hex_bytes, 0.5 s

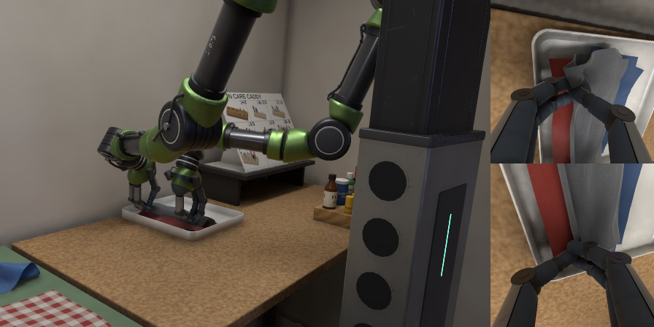R -122 378 1135, 16 97 20, 59 -25 77, 0, tips 0 -3 141, 12 3 143, -12 6 145. L -268 380 1234, 8 96 28, 58 -27 77, 0, tips 0 5 142, 12 -6 145, -12 -7 145. Base. Camera 1226, 1 19 98, 100 -6 0

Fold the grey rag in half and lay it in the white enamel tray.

8058FC82E82D802801FEE8008008008008008008008008007FE8FC8368397EC817FFF800800800800800800800800800800800800
